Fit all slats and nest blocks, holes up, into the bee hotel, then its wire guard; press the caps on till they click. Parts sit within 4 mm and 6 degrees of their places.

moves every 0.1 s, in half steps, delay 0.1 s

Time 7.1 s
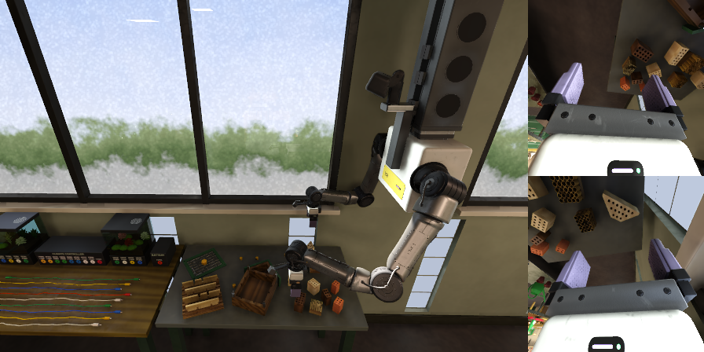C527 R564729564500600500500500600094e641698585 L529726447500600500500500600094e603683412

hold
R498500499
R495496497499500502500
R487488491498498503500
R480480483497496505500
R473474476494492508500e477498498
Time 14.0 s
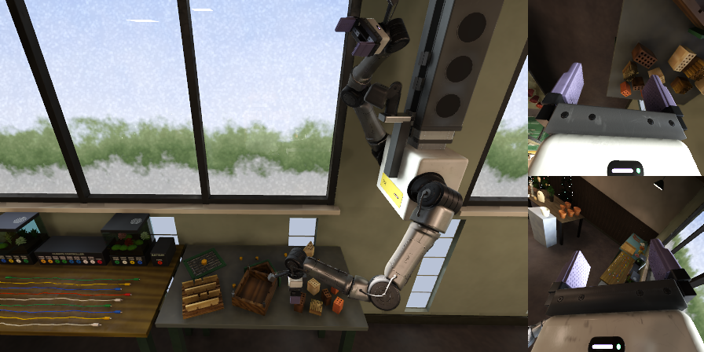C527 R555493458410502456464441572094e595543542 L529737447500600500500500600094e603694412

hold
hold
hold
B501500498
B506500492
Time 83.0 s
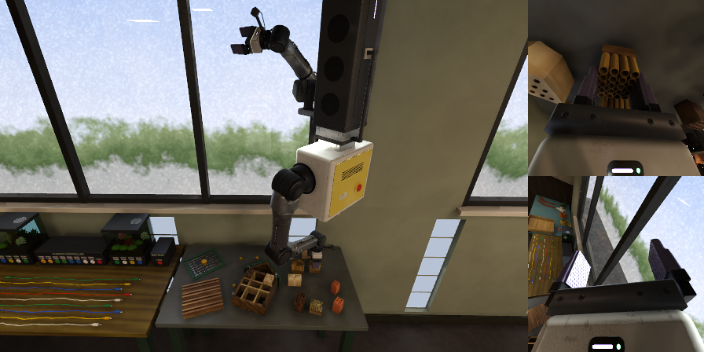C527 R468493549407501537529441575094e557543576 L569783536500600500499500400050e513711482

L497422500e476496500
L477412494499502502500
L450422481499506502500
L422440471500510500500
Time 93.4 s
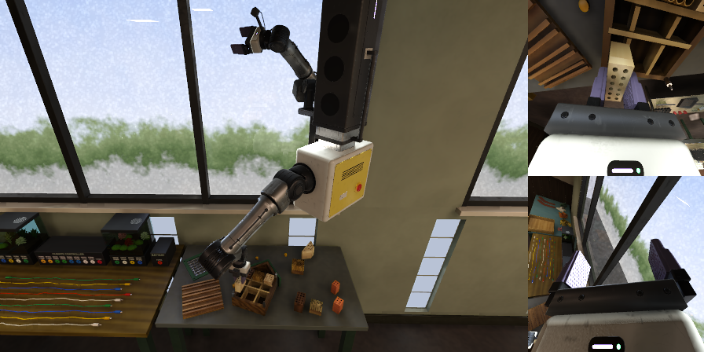C527 R468493549407501537529441575094e557543577 L466762485500600500594500466028e456665421

L500500500
L500502500
L500514500
L500526500
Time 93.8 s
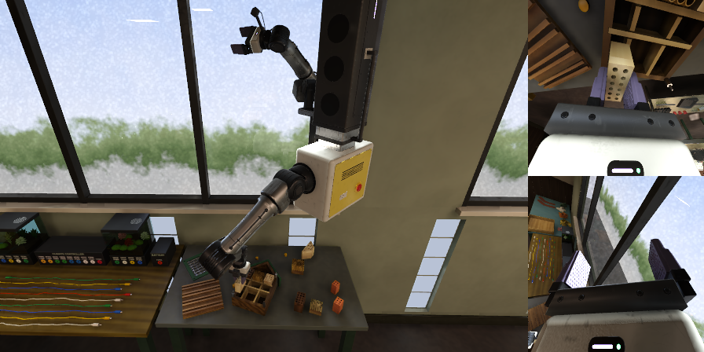C527 R468493549407501537529441575094e557543577 L466762484500600500594500466028e456665421

L502534501
L500534500
L500536500
L500538500
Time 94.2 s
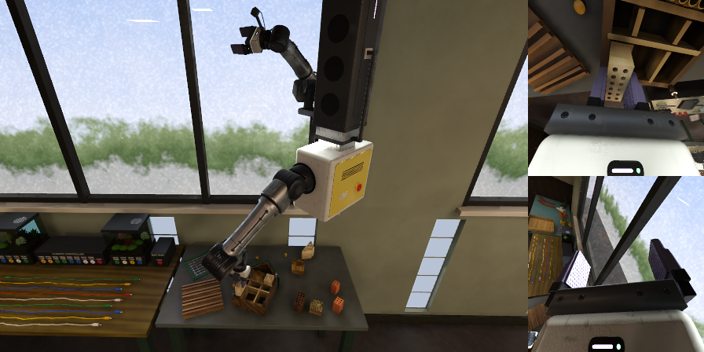C527 R468493549407501537529441575094e557543577 L466769484500600500594500466028e458669422

L500542500
L500542500
L500532500
L500520500500500500510
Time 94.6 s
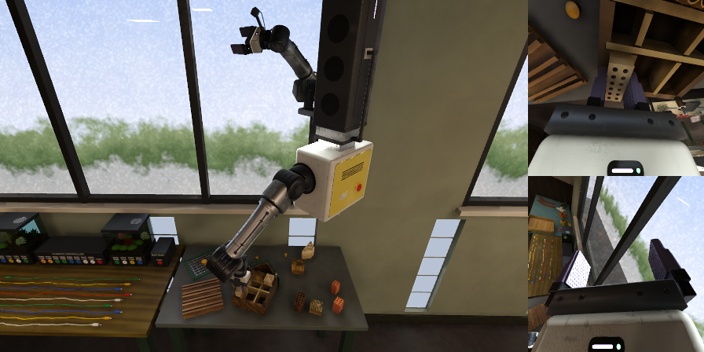C527 R468493549407501537529441575094e557543577 L466778485500600500594500466028e461675425

L498508499500500500506
hold
hold
L500500500
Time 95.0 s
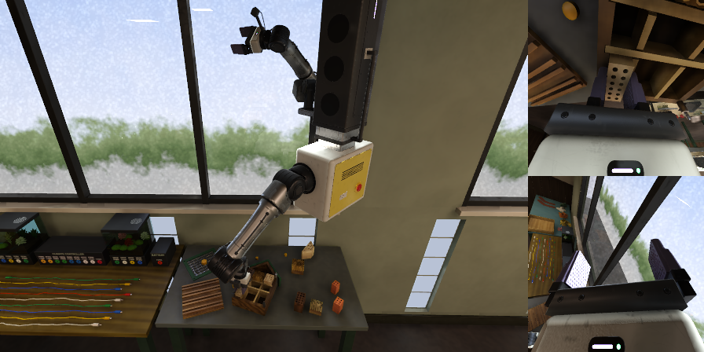C527 R468493549407501537529441575094e557543577 L466780484500600500594500466030e462676426

hold
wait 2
L500486500
L502466501
L503438500
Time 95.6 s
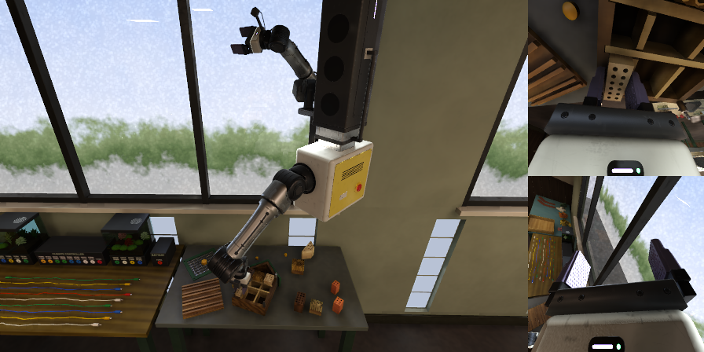C527 R468493549407501537529441575094e557543577 L466779485500600500594500466034e462676426

L512420497
L546434491
L583464488500500500519
L608488486
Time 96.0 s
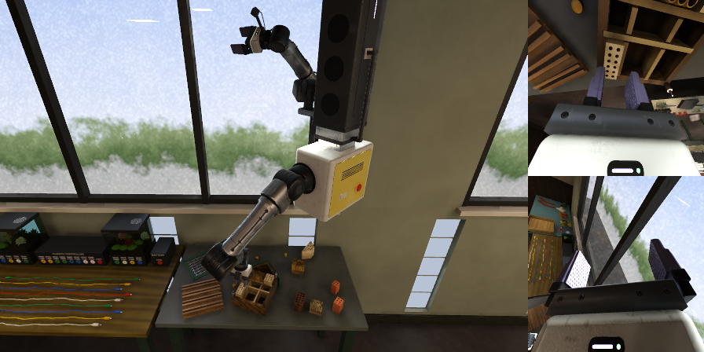C527 R468493549407501537529441575094e557543577 L470765484500600500594500466034e459668421

L611498486
L609504485
L608506484
L608508484
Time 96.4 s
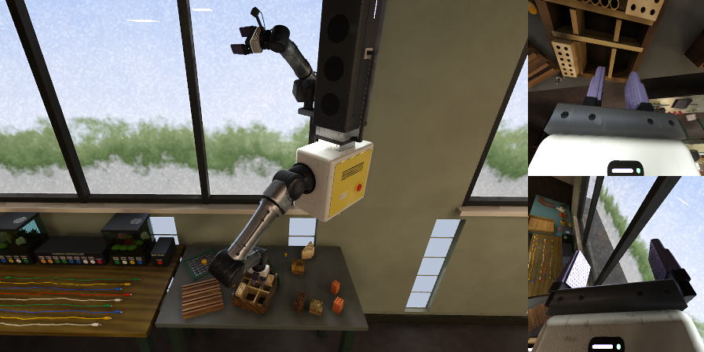C527 R468493549407501536529441575094e557543577 L493763481500600500594500466034e466673417

L608510484
L606512485
L605514484e560538499
L605518484
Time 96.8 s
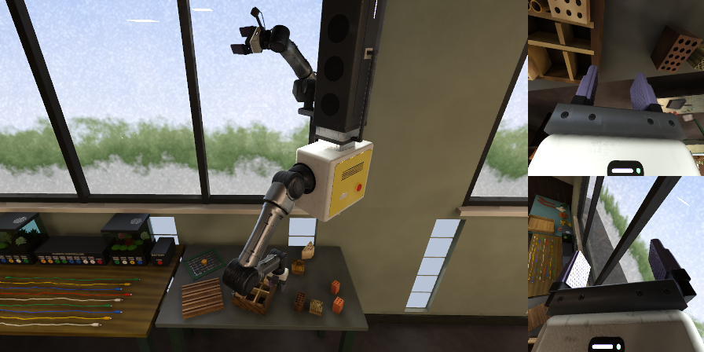C527 R468493549407502536529441575094e557543577 L515765478500600500594500466053e478681415

L602522485500498500500
L588528487
L569534490
L540534496
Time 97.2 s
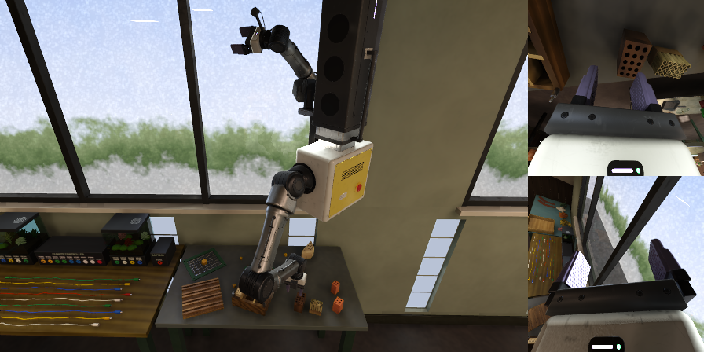C527 R468493549407502536529441575094e557543577 L536770475500600500594500467053e492689416

L513526499
L500514500
L498506499
hold
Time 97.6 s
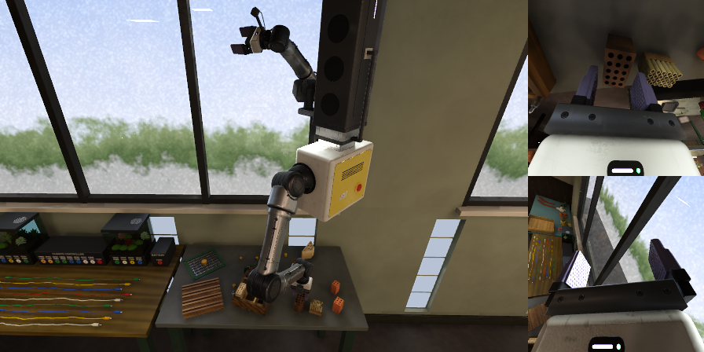C527 R468493549407501537529441575094e557543577 L541776474500600500594500467053e497691417

hold
L499508502
L502518501
L502528501
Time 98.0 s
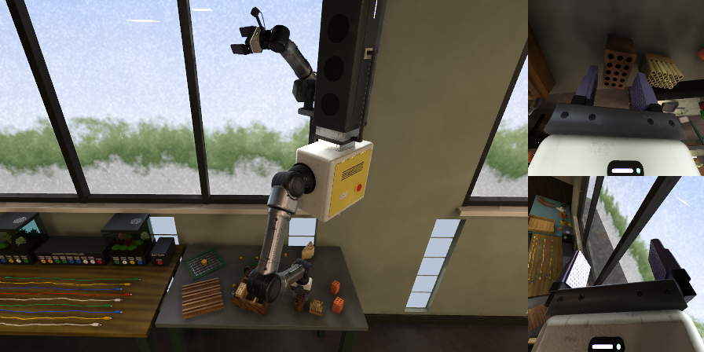C527 R468493549407501537529441575094e557543577 L541777474500600500594500467053e497692417

L500532500
L499528502
L500518500
L500508500
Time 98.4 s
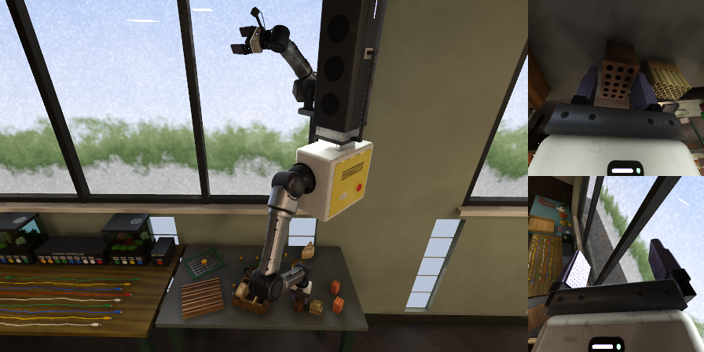C527 R468493549407501537529441575094e557543577 L541783475500600500594500467053e499693419

hold
L500500500
L501500498500500500460
L501500498500500500460
